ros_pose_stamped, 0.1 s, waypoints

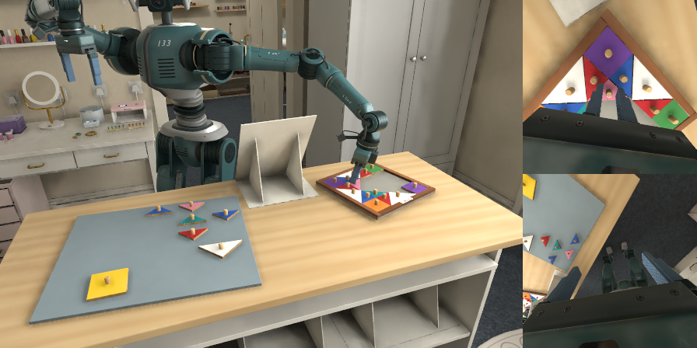R 416 18 405, 0 0 -100, 0 -100 0, 110. L -21 701 40, 1 -22 -97, -100 -8 0, 24. Base. Camera 1074 1006 613, -76 -47 -45, -51 86 -4
right_pose: {position: {x: 0.4162, y: 0.0178, z: 0.4046}, orientation: {x: -1.000, y: 0.000, z: 0.000, w: 0.000}}
right_gripper: {position: 0.1100}
left_pose: {position: {x: -0.0212, y: 0.7011, z: 0.0395}, orientation: {x: 0.730, y: -0.674, z: 0.081, w: 0.078}}
left_gripper: {position: 0.0236}
base: {forward: 0.0000, left: 0.0000, turn_left: 0.000}

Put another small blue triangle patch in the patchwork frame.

right_pose: {position: {x: 0.4161, y: 0.0176, z: 0.4040}, orientation: {x: -1.000, y: 0.000, z: 0.000, w: 0.000}}
left_pose: {position: {x: -0.0195, y: 0.7007, z: 0.0539}, orientation: {x: 0.733, y: -0.671, z: 0.083, w: 0.075}}
base: {forward: -0.0004, left: -0.0004, turn_left: 0.000}
